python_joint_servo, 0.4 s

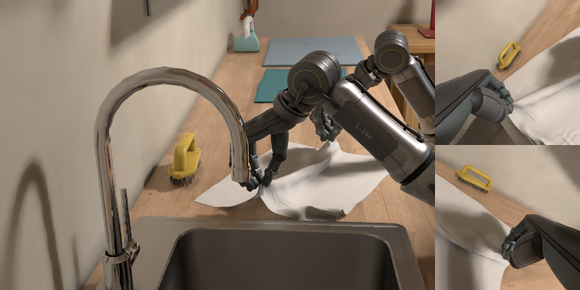R joints 20 10 126 -10 -108 24, 596 -314 52, 7 -4 -100, 91 -41 8, 0, tips 18 50 146, 25 65 148, 5 66 148, -15 63 145, -33 66 130. L joints 45 -11 87 2 -93 -8, 730 -5 71, 0 0 -100, -89 46 0, 0, tips 19 -52 146, 25 -67 148, 5 -69 148, -15 -65 145, -33 -67 130. Torso joints 789. Camera 653 1013 527, 15 -92 -35, -99 -14 -4
right.servo_j([0.357, 0.176, 2.199, -0.170, -1.891, 0.419])
right.gripper.move(0.000)
right.move_thumb(0.018, 0.050, 0.146)
right.move_index(0.025, 0.065, 0.148)
right.move_middle(0.005, 0.066, 0.148)
right.move_ring(-0.015, 0.063, 0.145)
right.move_little(-0.033, 0.066, 0.130)
left.servo_j([0.778, -0.195, 1.525, 0.029, -1.622, -0.144])
left.gripper.move(0.000)
left.move_thumb(0.019, -0.052, 0.146)
left.move_index(0.025, -0.067, 0.148)
left.move_middle(0.005, -0.069, 0.148)
left.move_ring(-0.015, -0.065, 0.145)
left.move_little(-0.033, -0.067, 0.130)
torso.move(0.789)

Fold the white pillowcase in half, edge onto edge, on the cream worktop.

right.servo_j([0.369, 0.194, 2.178, -0.147, -1.892, 0.434])
right.gripper.move(0.026)
right.move_thumb(0.018, 0.034, 0.148)
right.move_index(0.025, 0.077, 0.149)
right.move_middle(0.005, 0.078, 0.149)
right.move_ring(-0.015, 0.078, 0.145)
right.move_little(-0.033, 0.081, 0.130)
left.move_thumb(0.019, -0.055, 0.145)
left.move_index(0.025, -0.064, 0.147)
left.move_middle(0.005, -0.068, 0.148)
left.move_little(-0.033, -0.068, 0.130)
